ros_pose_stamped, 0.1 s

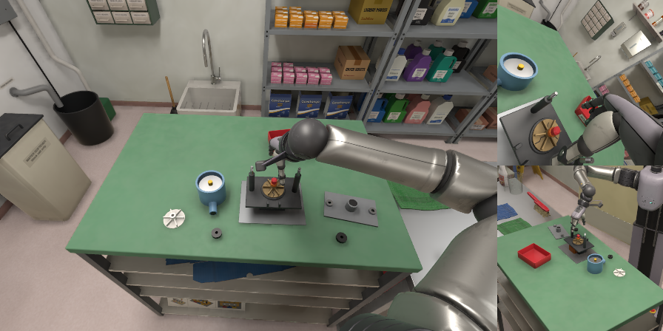R 477 -251 160, 1 0 -100, 99 -17 1, 61, tips 13 -11 103, 13 89 104, 5 37 63, -9 34 58. Base. Head -22 48. Camera 123 -32 619, 62 -25 -74, -38 -93 0
pose: {position: {x: 0.4773, y: -0.2508, z: 0.1605}, orientation: {x: 0.763, y: 0.646, z: 0.002, w: 0.002}}
gripper: {position: 0.0613}
thumb: {thumb_x: 0.0128, thumb_y: -0.0110, thumb_z: 0.1030}
index: {index_x: 0.0130, index_y: 0.0890, index_z: 0.1038}
middle: {middle_x: 0.0047, middle_y: 0.0368, middle_z: 0.0633}
ring: {ring_x: -0.0086, ring_y: 0.0338, ring_z: 0.0581}
base: {forward: 0.0000, left: 0.0000, turn_left: 0.000}
head: {pan: -0.385, tilt: 0.837}

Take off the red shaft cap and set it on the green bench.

pose: {position: {x: 0.4771, y: -0.2506, z: 0.1528}, orientation: {x: 0.763, y: 0.646, z: 0.002, w: 0.002}}
gripper: {position: 0.0407}
thumb: {thumb_x: 0.0128, thumb_y: 0.0060, thumb_z: 0.1041}
index: {index_x: 0.0130, index_y: 0.0780, index_z: 0.1048}
middle: {middle_x: 0.0047, middle_y: 0.0366, middle_z: 0.0627}
ring: {ring_x: -0.0080, ring_y: 0.0342, ring_z: 0.0558}
base: {forward: -0.0001, left: 0.0001, turn_left: 0.000}
